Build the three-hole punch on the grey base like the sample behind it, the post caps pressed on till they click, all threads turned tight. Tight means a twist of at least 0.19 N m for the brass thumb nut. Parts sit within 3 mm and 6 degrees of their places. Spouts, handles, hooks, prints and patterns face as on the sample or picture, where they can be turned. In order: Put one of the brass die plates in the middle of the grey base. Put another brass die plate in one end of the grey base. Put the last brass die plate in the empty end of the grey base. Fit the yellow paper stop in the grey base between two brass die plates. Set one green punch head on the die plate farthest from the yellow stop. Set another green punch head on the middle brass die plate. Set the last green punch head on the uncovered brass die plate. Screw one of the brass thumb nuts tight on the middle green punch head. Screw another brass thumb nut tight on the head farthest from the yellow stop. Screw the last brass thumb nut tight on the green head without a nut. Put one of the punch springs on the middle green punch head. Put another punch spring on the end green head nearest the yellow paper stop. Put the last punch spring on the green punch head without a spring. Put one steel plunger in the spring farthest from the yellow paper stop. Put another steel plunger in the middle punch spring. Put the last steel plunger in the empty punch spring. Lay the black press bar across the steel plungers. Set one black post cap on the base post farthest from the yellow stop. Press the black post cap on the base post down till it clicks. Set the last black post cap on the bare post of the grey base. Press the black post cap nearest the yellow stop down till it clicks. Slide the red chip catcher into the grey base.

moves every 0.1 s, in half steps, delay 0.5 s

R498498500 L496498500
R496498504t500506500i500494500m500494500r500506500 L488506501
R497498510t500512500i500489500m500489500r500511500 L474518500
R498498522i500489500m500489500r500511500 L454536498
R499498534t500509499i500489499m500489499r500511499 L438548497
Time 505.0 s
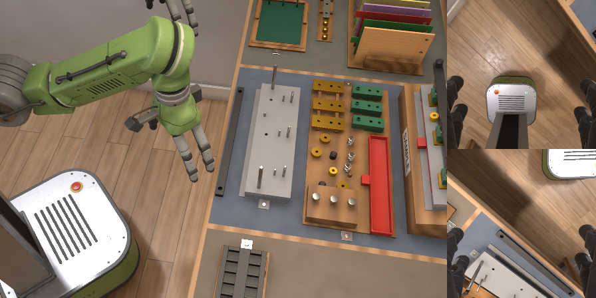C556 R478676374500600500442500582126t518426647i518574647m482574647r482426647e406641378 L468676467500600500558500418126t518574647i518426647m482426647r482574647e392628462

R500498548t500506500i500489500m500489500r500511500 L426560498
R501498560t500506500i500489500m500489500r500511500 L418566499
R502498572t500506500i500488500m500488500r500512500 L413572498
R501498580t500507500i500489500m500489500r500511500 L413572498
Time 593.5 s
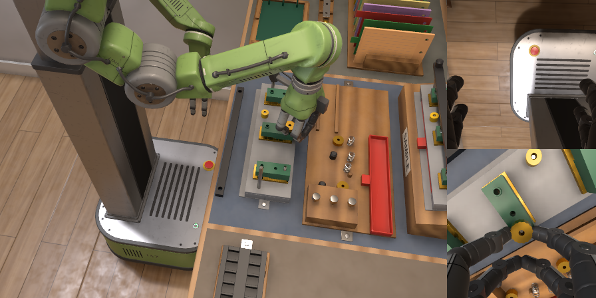C556 R539699398501600499579500561018t518484647i518518646m482505643r482495643e464655399 L482772490500600500483500401126t518574647i518426647m482426647r482574647e437653517

R495502506500546500500t500499500i500500499m500501500r500499500
R496500504500520500500t501499500i500501500m500501500
R498500504500508500500t501499500i500501500m500502500r500499500
R500500502t500498500i500501500m500502500r500498500
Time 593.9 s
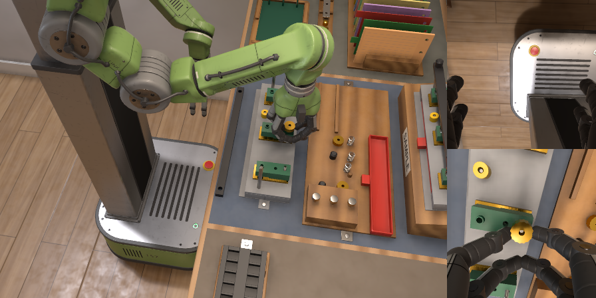C556 R536699398500600499599500488018t518484647i518518647m482505643r482494643e462659399 L482772490500600500483500401126t518574647i518426647m482426647r482574647e437654517

Rt500495500i500505500m500508501r500492501
Rt500493499i500507500m500513502r500488502
Rt500496499i500505500m500513502r500488502
Ri500501500r500491502
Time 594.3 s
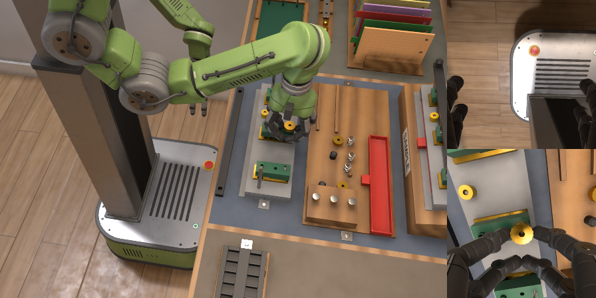C556 R535699398500600499594500467023t518481647i518520647m482507644r482492644e461660399 L482772490500600500483500401126t518574647i518426647m482426647r482574647e437654517

Rt500501500i500498500m500505501r500494501
R500500500500496500500m500503501
R504500498500476500500
R508500497500450500500
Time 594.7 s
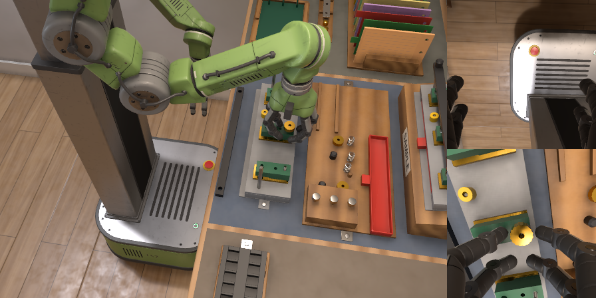C556 R535699399500600499594500466034t518475647i518526647m482518646r482483645e461660399 L482772490500600500483500401126t518574647i518426647m482426647r482574647e437654517

R512500499500422500500m500501500
R514500501500400500500
R514500503500390500500
R515500507500390500500
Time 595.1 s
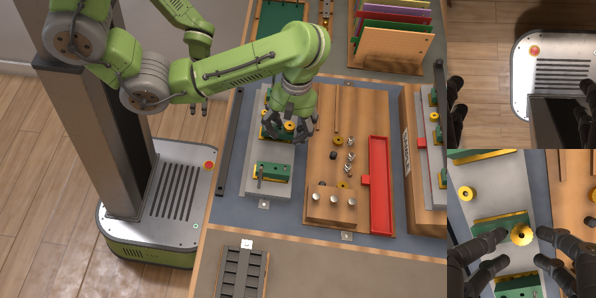C556 R535699398500600499596500473032t518476647i518524647m482523647r482477646e462660399 L482772490500600500483500401126t518574647i518426647m482426647r482574647e437654517

R513500509500390500500
R511498511500388500500
R507498513500388500500
R505500516500390500500
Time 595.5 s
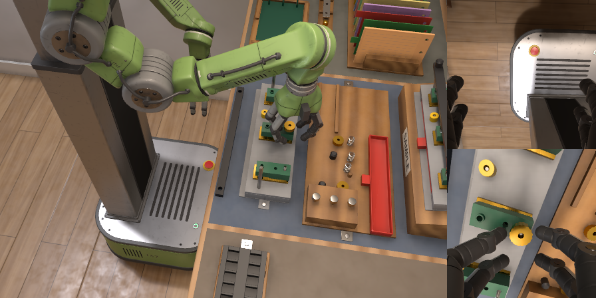C556 R538699399500600500593500537031t518476647i518524647m482523647r482477646e464657399 L482772490500600500483500401126t518574647i518426647m482426647r482574647e437654517

R502500518500390500500
R500500518500388500500e496478502 Le500502500
R495500516500388500500
R493498515502388500500
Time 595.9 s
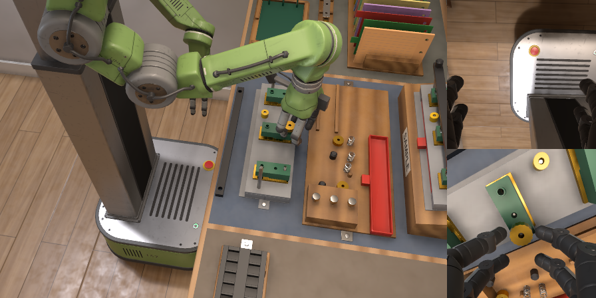C556 R540699401500600500538500592031t518476647i518524647m482523647r482477646e465654399 L482772490500600500483500401126t518574647i518426647m482426647r482574647e437654517

R489500511502390500500
R487500509500390500500
R485498509500388498500
R482498506500388500500t500503500i500497500m500497500r500502500
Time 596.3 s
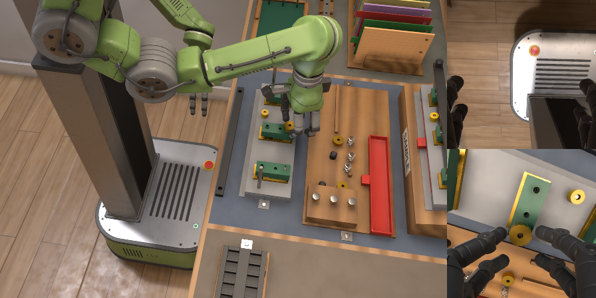C556 R541699405500600500460500592031t518476647i518524647m482523647r482477646e465650400 L482772490500600500483500401126t518574647i518426647m482426647r482574647e436654517

R482500502500390500500t500505500i500494500m500495500r500504500
R484500499500394500500t500505500m500495500
R488500497500420500500t500505500i500494500m500495500r500504500
R492500497500454500500t500501500i500499500m500496500r500504500
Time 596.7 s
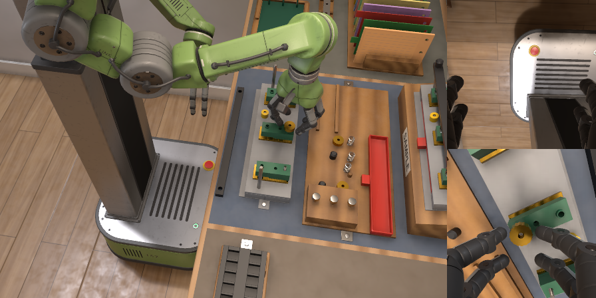C556 R538699407500600500407500536031t518476647i518524647m482523647r482477646e462647400 L482772490500600500483500401126t518574647i518426647m482426647r482574647e436654517

R500500500500502500500t500505498i500493497m500494498r500505498
R506500501500544500500t500515493i500478490m500480491r500519492
R512500501500578500500t500524489i500467483m500470484r500529485
R516498501500600500500t500522490i500469484m500476487r500524488e516510501
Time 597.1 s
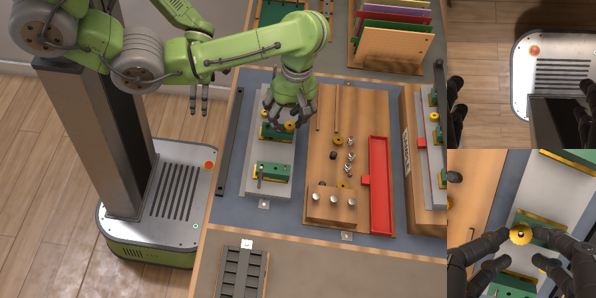C556 R535699407500600500406500466023t518481647i518519647m482519647r482481646e459645399 L482772490500600500483500401126t518574647i518426647m482426647r482574647e436654517

R516498497500610500500i500470486m500485492r500516493e516508501
R516498495500612500500t500519492i500473488m500487494r500513494
R513498491500612500500t501518493i500475489m500489495r500511495
R511498489500612500500t501516494i500476490m500490496r500510496
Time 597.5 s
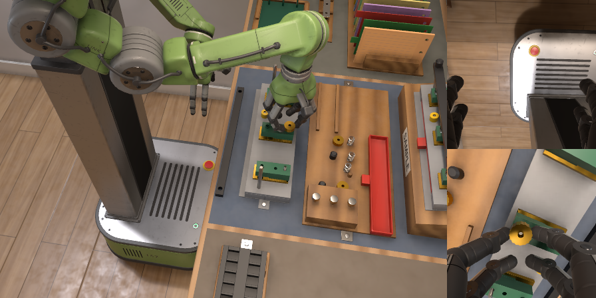C556 R536699407500600500401500488019t518482646i518517646m482505641r482493642e460646399 L482772490500600500483500401126t518574647i518426647m482426647r482574647e436654517

R509498485500612500500t500515494i500478491m500492496r500508497
R507498485500610500500t500514494i500480492m500493497r500506497
R503498484500612500500t500513495i500482493m500495498r500505498
R498498482498612500500t500512496i500483494m500497499r500503499
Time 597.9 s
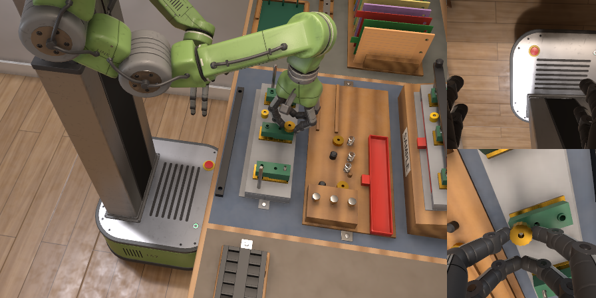C556 R539699406500600501422499562018t518483646i518517646m482505642r482494642e464648400 L482772490500600500483500401126t518574647i518426647m482426647r482574647e436654518

R495500484500610500500t500511496i500484494r500503499
R493500485500610500500i500484494m500498499r500502499
R489498485500612500500t500510496i500486495m500499499r500501499
R487498489500612500500t500509497i500487496m500500499r500500499
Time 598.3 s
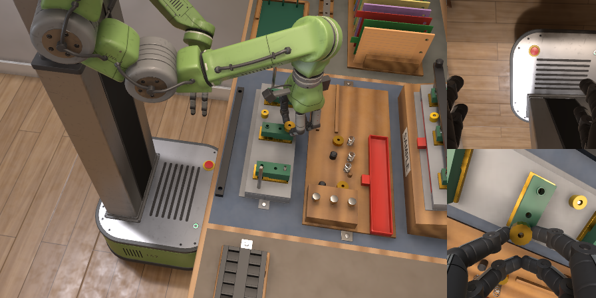C556 R541699403500600501490499599019t518482646i518517646m482505642r482493643e465652399 L482772490500600500483500401126t518574647i518426647m482426647r482574647e436654518

R485500491500612500500t500508497i500488496m500501500r500499500
R483500493500612502500e490508499
R482500498500612502500t501510497i500486495m500499500r500501500
R482500500500606500500t501508497i500488496
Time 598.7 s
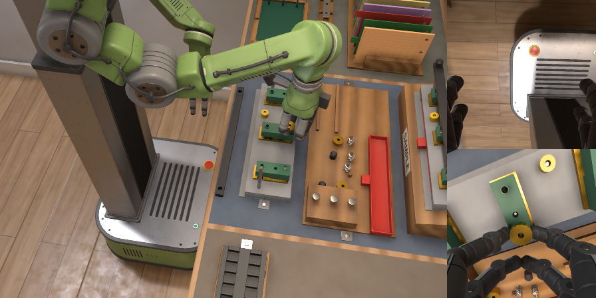C556 R540699400501600500564499577019t518482647i518518647m482506643r482493643e465656399 L482772490500600500483500401126t518574647i518426647m482426647r482574647e436654518

R486500501500580500500t500503499i500495499m500499500r500501500
R492498503500548500500t500499500i500501500m500501500r500499500
R496498502500522500500t499498500m500502500r500498500
R498500500t500498500i500501500m500503500r500497500
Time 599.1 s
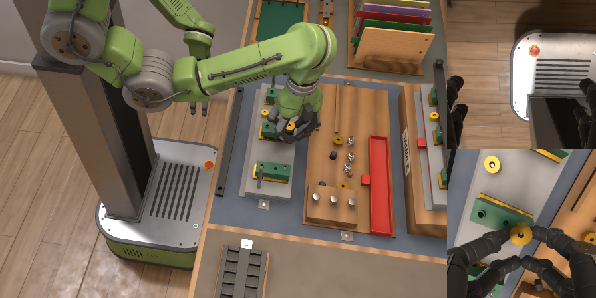C556 R537699398500600500600500507020t518482647i518518647m482507643r482492643e463658399 L482772490500600500483500401126t518574647i518426647m482426647r482574647e436654517

Rt500497500i500502500m500503500r500497500
Rt500495500i500504500m500507501r500493501
Rt500497500i500504499m500511502r500491502
Rm500511503r500490503
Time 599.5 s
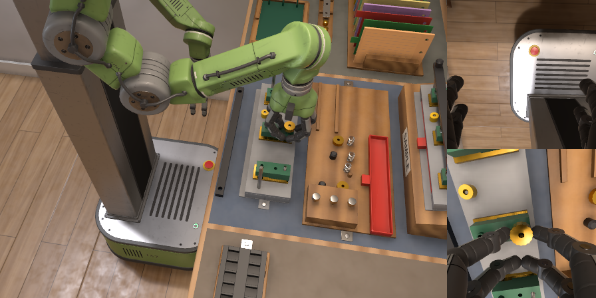C556 R535699398500600499594499467023t518481647i518520647m482507643r482491643e462660399 L482772490500600500483500401126t518574647i518426647m482426647r482574647e436654517

R500500500500498500500i500501499m500509502
R504500500500476500500m500506502r500495502
R508498497500450500500
R512498497500420500500
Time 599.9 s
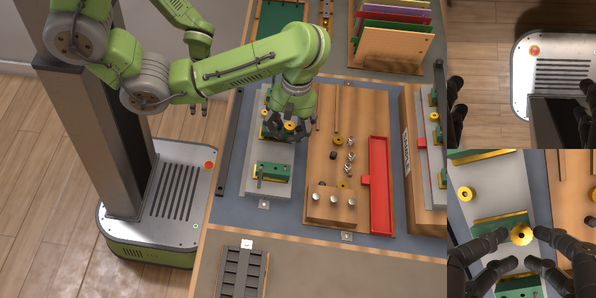C556 R535699398500600499594500467031t518476647i518523647m482514644r482485644e462660399 L482772490500600500483500401126t518574647i518426647m482426647r482574647e436654518

R514500501500400500500r500499500
R514500505500390500500
R515500507500390500500r500499500
R513500509500390500500
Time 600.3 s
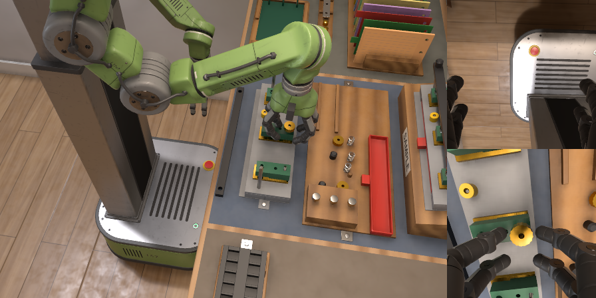C556 R536699398500600500599500483031t518476647i518524646m482523646r482478646e462659399 L482772490500600500483500401126t518574647i518426647m482426647r482574647e436654518

R511500511500390500500
R507498513500390500500e502478502 Le500502500
R505498516500388500500
R502500518500388500500
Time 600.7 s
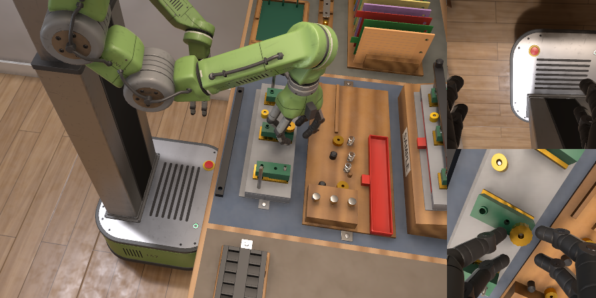C556 R539699399500600500584500555031t518476647i518524646m482523647r482477647e464657399 L482772490500600500483500401126t518574647i518426647m482426647r482574647e436654518

R499500516502388500500
R495498516502390500500
R491498515500390498500
R489500513500388498500
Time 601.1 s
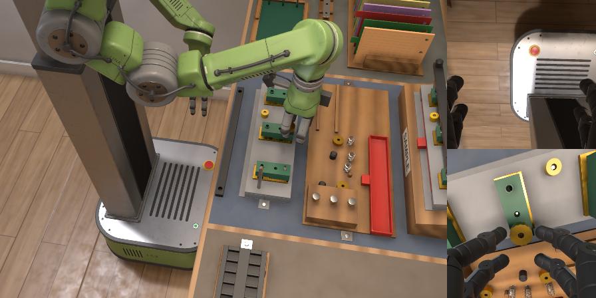C556 R541699402500600500520500598031t518476647i518524646m482523647r482477647e466653399 L482772490500600500483500401126t518574647i518426647m482426647r482574647e436654518

R487500511500390500500
R485500507500390500500
R482500506500388500500t501503500i500498500m500498500r500502500
R482500502500388500500t501506500i500496500m500495500r500505500e482476500 Le500502500
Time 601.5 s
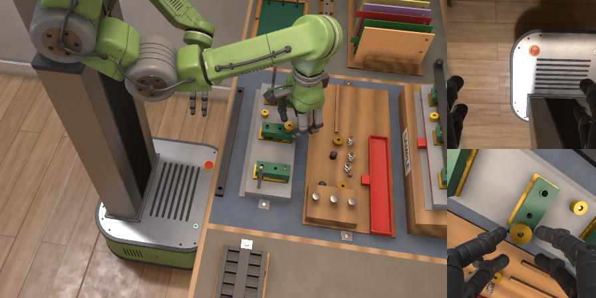C556 R540699405500600500443500582031t518476647i518524646m482523647r482477647e464650400 L482772490500600500483500401126t518574647i518426647m482426647r482574647e436654518

R482500500500392500500
R488500497500420500500t500506500i500496500m500495500r500505500
R492500499500454500500t500501499i500496500m500496500r500504500
R500500498500502500500i500496500
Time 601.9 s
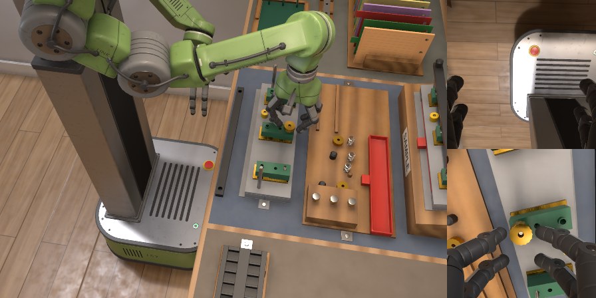C556 R537699407500600500402500517031t518477647i518524646m482523647r482477647e461647400 L482772490500600500483500401126t518574647i518426647m482426647r482574647e436654518

R506500501500544500500t500508497i500492497m500492497r500508497
R512498501500580500500t500517494i500483493m500482492r500518492
R514498501500600500500t500522491i500475488m500475488r500525488
R516500497500610500500t500520491i500476489m500482491r500518491
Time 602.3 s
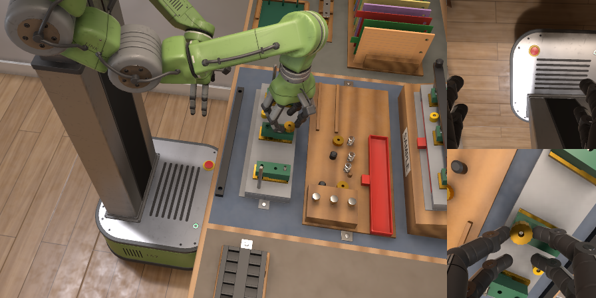C556 R535699407500600500408500460022t519482647i518520646m482517647r482482647e459644399 L482772490500600500483500401126t518574647i518426647m482426647r482574647e436654518

R515500493500612500500t500517493i500479491m500490495r500510495
R513498491500612500500t500514494i500482493m500494497r500506497
R509498489500612500500t500513495i500484494m500495498r500505498
R507498487500612500500t500512496i500485495m500496499r500504499
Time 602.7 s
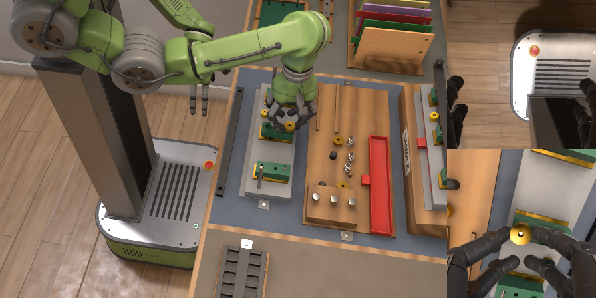C556 R537699407500600500400500507019t519483646i518518646m482506642r482494642e461646400 L482772490500600500483500401126t518574647i518426647m482426647r482574647e436654518

R505498486500610500500t500512496i500486495m500497499r500503499
R503498484500612500500t500511496i500487495m500497499r500503499
R499500484500612500500t500510496i500488495m500499499r500501499
R495500484500610500500t500509497i500490496m500501500r500499500
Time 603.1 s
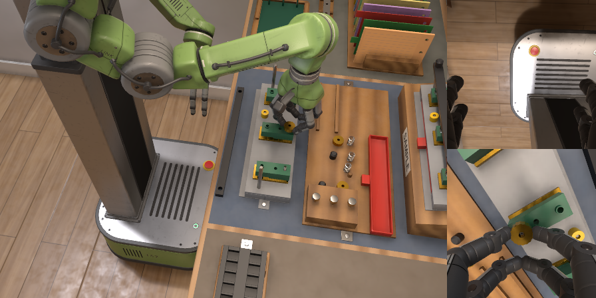C556 R540699405500600500436500577019t519483646i518518646m482506642r482494642e464650400 L482772490500600500483500401126t518574647i518426647m482426647r482574647e436654518

R493498485500610500500t500508497i500491497
R489500487500612500500
R487500489500612500500t500509497i500489496m500499500r500501500
R485498491500612500500t500510496i500488495m500498499r500502499
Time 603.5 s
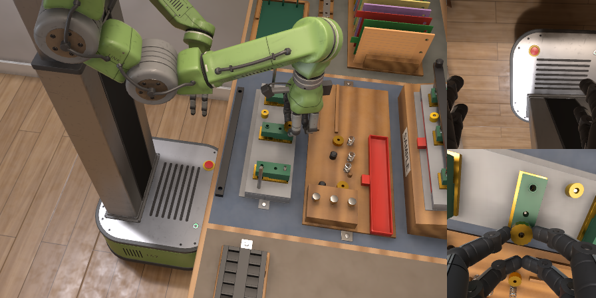C556 R541699402500600500510500599019t519483647i518518646m482506643r482493643e465653399 L482772490500600500483500401126t518574647i518426647m482426647r482574647e436654518

R484498495500610500500r500503499
R484500497500610500500r500502499
R484498499500608500500t500508498i500490497
R488498501500582500500t500503499i500496499m500499500r500501500
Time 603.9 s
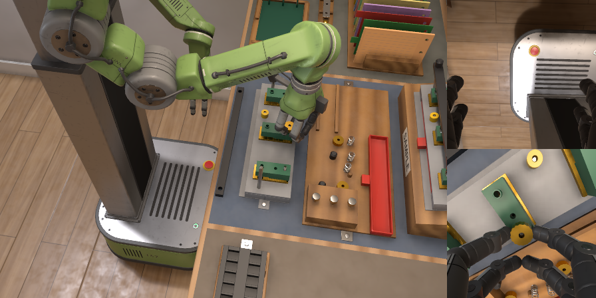C556 R539699399501600500578500562020t518483647i518518646m482507643r482492643e464657399 L482772490500600500483500401126t518574647i518426647m482426647r482574647e436654518

R492500503500550500500t500499500i500501500m500501500r500499500
R496500500500522500500t500499500i500501500m500502500r500498500
Rt500498500i500502500m500502500r500497500
R500500500t500498500i500502500m500503500r500497500
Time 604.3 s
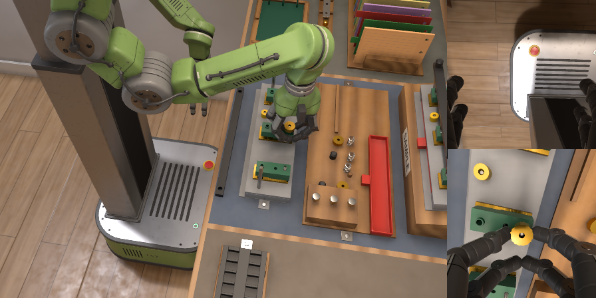C556 R536699398500600499599500489020t518483647i518519646m482507643r482493643e462660399 L482772490500600500483500401126t518574647i518426647m482426647r482574647e436654518

Rt500495499i500505500m500507501r500493501
Ri500504500m500511502r500490502
Ri500502500m500511503r500489503
Rt500499500i500499500m500509503
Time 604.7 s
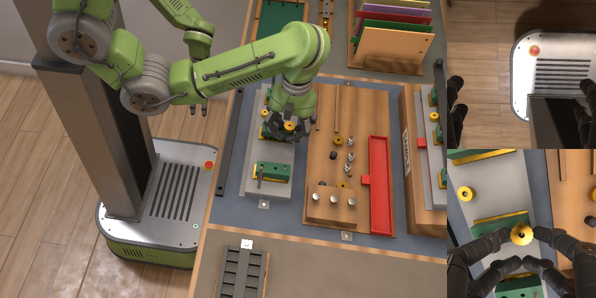C556 R535699398500600499594499466024t518481647i518520646m482508643r482491643e462661399 L482772490500600500483500401126t518574647i518426647m482426647r482574647e436654518

R502500498500488500500i500499500r500495502
R504500498500462500500m500503501r500497501
R510498497500434500500
R514498501500410500500
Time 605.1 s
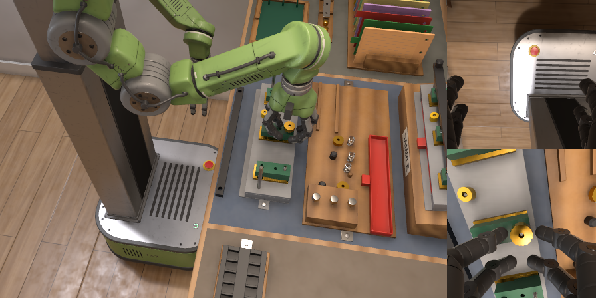C556 R535699399500600499594500467032t518476646i518524646m482518644r482483644e462661399 L482772490500600500483500401126t518574647i518426647m482426647r482574647e436654518

R516498503500396500500
R514500505500390500500
R513500507500388500500
R511500511500388500500
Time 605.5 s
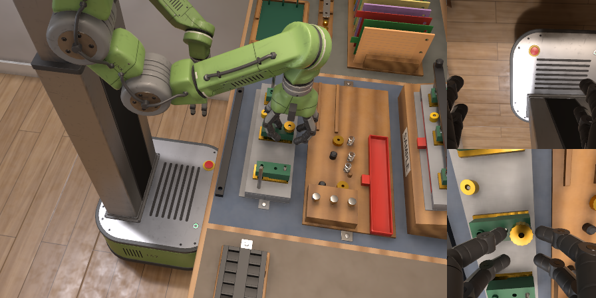C556 R536699398500600499600500491031t518476646i518524646m482523646r482478646e463660399 L482772490500600500483500401126t518574647i518426647m482426647r482574647e436654518

R509500513500388500500
R507498515500390500500
R503498516500390500500
R499500516500388500500
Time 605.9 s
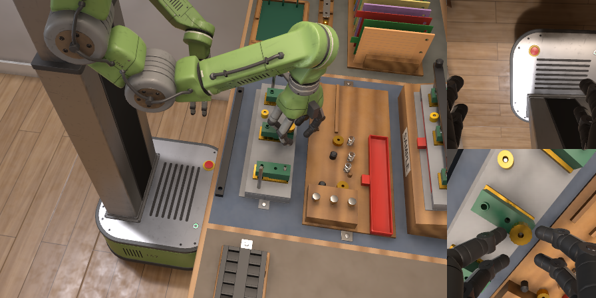C556 R539699399500600500578500563031t518476646i518524646m482523646r482477646e465657399 L482772490500600500483500401126t518574647i518426647m482426647r482574647e436654518

R497500516500388500500
R493500517502390500500
R491498515502390500500e488478501 Le500502500
R487500511500390500500
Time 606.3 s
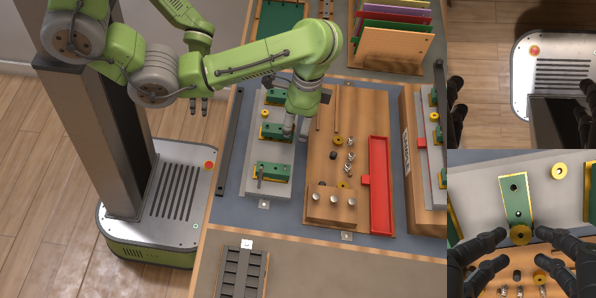C556 R541699402500600500510500600031t518476646i518524646m482523646r482477646e466654399 L482772490500600500483500401126t518574647i518426647m482426647r482574647e436654518

R485500509500388500500
R485500507500388500500
R484498503500388500500t500504500i500496500m500495500r500504500
R482498500500390500500
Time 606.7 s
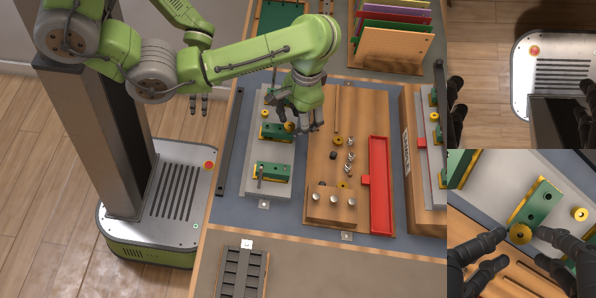C556 R540699406500600501436499577031t518476646i518524646m482523646r482477646e465651400 L482772490500600500483500401126t518574647i518426647m482426647r482574647e436654518

R484500497500404500500t500504500i500496500r500504500
R490500499502436500500t500504500i500496500m500496500r500504500
R498500498502478500500t500504500i500496500m500497500r500504500
R504500500500524500500t500504499i500495498m500494498r500505498
